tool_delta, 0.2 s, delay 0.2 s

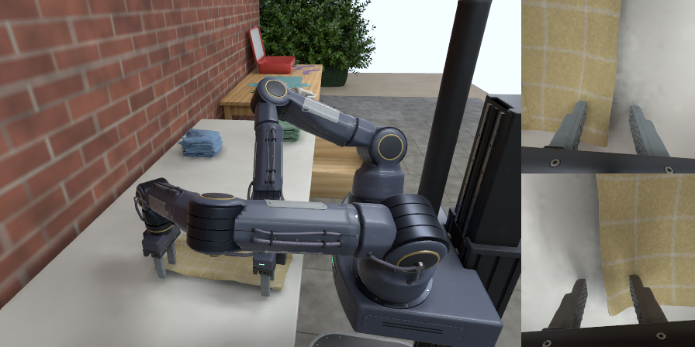R 1 635 630, -1 100 -4, 22 4 97, 46. L -271 635 698, -1 100 -4, -24 -4 -97, 46. Base. Camera 1457, -1 46 89, 100 3 0

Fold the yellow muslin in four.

R501500511 L500500511501500499500 B500500500
